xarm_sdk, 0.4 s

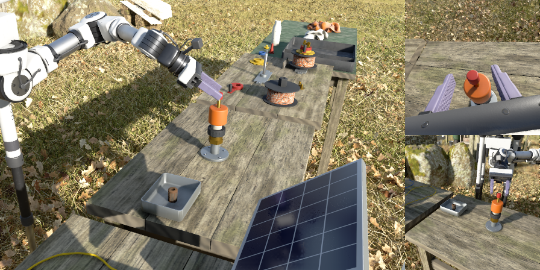R 840 52 213, 83 7 -56, 8 -100 0, 60. Camera 865 -1024 612, -5 89 -45, 99 8 6
arm.set_servo_cartesian([839.8, 52.0, 212.6, -179.7, -56.2, 4.4])
arm.set_gripper_position(464)

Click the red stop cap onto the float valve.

arm.set_servo_cartesian([798.7, 47.7, 250.9, -179.7, -56.2, 4.5])
